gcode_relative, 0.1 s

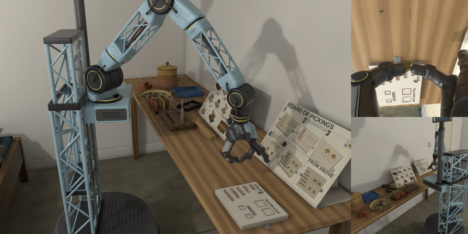R 620 -404 884, 8 3 -100, 98 18 8, 7, tips 0 -18 157, 30 104 172, 0 12 160, -30 103 172. Base. Camera 249 -1472 1520, 9 92 -38, 100 -10 1

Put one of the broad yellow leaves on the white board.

G91 G1 X6.3 Y-27.3 Z-4.7 A-0.2 B0.1 C0.9 S0.0
